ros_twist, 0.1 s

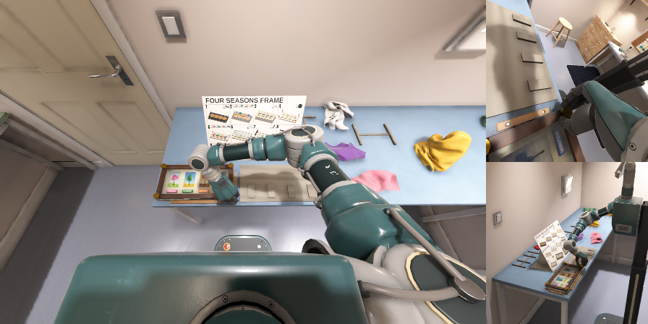R 319 53 831, 0 0 -100, -72 -70 0, 19, tips 14 30 124, 23 62 125, 6 67 126, -10 40 66, -21 39 59. Base. Head 0 62. Camera 118 -1 1496, 47 0 -88, 0 -100 0

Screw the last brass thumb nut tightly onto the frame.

twist: {linear: {x: 0.000, y: -0.007, z: -0.001}, angular: {x: 0.00, y: -0.05, z: -1.65}}
gripper: {position: 0.002}
thumb: {thumb_x: 0.008, thumb_y: 0.067, thumb_z: -0.027}
index: {index_x: 0.000, index_y: -0.031, index_z: -0.009}
middle: {middle_x: -0.003, middle_y: -0.032, middle_z: -0.017}
ring: {ring_x: 0.000, ring_y: 0.000, ring_z: 0.000}
little: {little_x: 0.000, little_y: 0.000, little_z: 0.000}
cmd_vel: {linear: {x: 0.000, y: 0.000}, angular: {z: 0.00}}
head: {pan: 0.00, tilt: 0.00}
